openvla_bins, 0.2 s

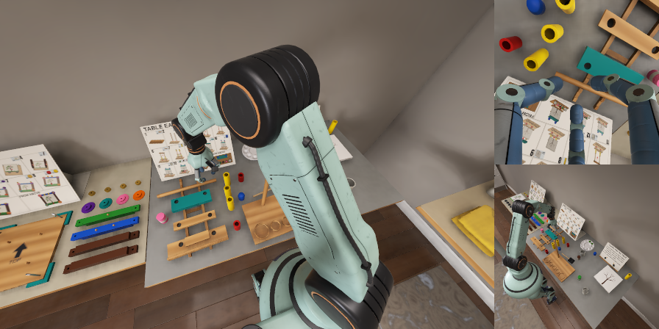R -173 38 695, 1 61 79, -96 22 -16, 40, tips 0 -28 146, 24 14 146, -24 14 146. Base. Head -17 53. Camera 1562, 0 -61 -79

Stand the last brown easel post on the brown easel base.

114 132 140 128 101 91 71 128 128 128 128 128 128 128 128 128 128 128 128 128 128
